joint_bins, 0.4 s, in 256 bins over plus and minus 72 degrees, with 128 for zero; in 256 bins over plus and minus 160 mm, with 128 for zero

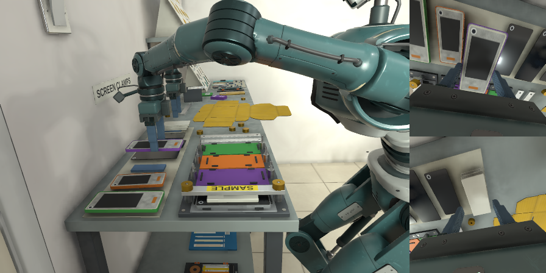R joints 102 13 -124 33 -58 85 5, 644 -221 77, -1 0 -100, 17 -99 0, 66. L joints 111 18 -121 66 -61 77 -131, 574 131 87, 1 -1 -100, 16 -99 1, 70. Torso joints 299. Base. Camera 264 775 343, 25 -91 -34, -97 -24 -7

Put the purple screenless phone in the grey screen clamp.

128 128 128 128 128 128 128 152 144 144 123 176 125 117 153 143 128 128 128 128
